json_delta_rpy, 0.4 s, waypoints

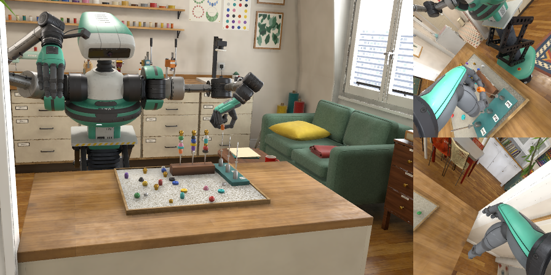R 575 -176 357, 0 0 -100, 100 0 0, 96, tips 15 -12 123, 21 106 124, 4 106 125, -13 107 122, -28 104 102. L 393 425 177, 0 0 -100, 27 96 0, 3, tips 18 -34 106, 19 -59 108, 6 -45 64, -10 -41 57, -22 -41 52. Base. Camera 1923 -144 563, -92 30 -25, 30 95 5

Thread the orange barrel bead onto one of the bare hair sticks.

{"right": {"position": {"x": 0.1, "y": -0.1, "z": -0.1}, "rotation": {"roll": 0.0, "pitch": 0.1, "yaw": 0.0}}, "left": {"position": {"x": 0.9, "y": 0.5, "z": -18.1}, "grip": 0.00, "thumb": {"thumb_x": 0.7, "thumb_y": -1.2, "thumb_z": -1.1}, "index": {"index_x": 0.6, "index_y": 3.9, "index_z": -1.9}, "middle": {"middle_x": 0.0, "middle_y": -0.1, "middle_z": 0.0}, "ring": {"ring_x": -0.2, "ring_y": -0.2, "ring_z": -0.1}, "little": {"little_x": 0.6, "little_y": 0.8, "little_z": 0.5}}}
